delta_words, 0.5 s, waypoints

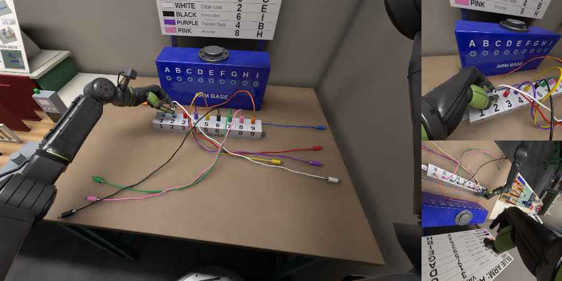R 74 30 548, -10 60 80, -68 54 -49, 15, tips 15 26 124, 15 68 125, 6 44 74, -10 40 66, -21 39 60. L -136 426 521, 69 72 -7, -12 2 -99, 2, tips 16 -34 124, 16 -57 126, 7 -45 62, -10 -43 56, -22 -42 51. Base. Head -8 49. Camera 505, 0 75 66, 100 0 0

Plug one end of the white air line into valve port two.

R left 1 near 1 tipaway 0 open 1t500500500i500499500m500500500r500500500l500500500 L down 8 near 1 close 2t501483494i503517493m500500500r500500500l501501501 B500500500
